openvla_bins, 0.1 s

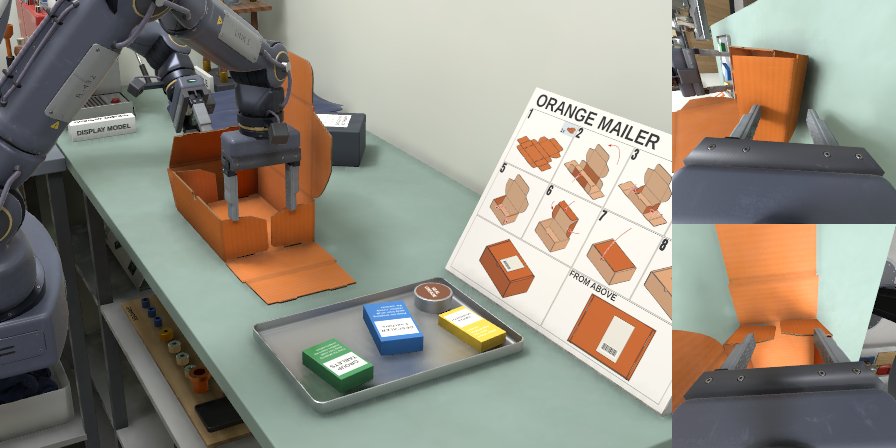R -113 -27 1376, -1 91 40, -89 18 -42, 85. L -236 -139 1610, 37 85 -38, -28 49 82, 66. Base. Camera 625, 0 -91 -41

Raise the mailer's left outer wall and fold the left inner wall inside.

128 128 128 128 128 128 199 134 132 117 130 128 129 154 128 128 128
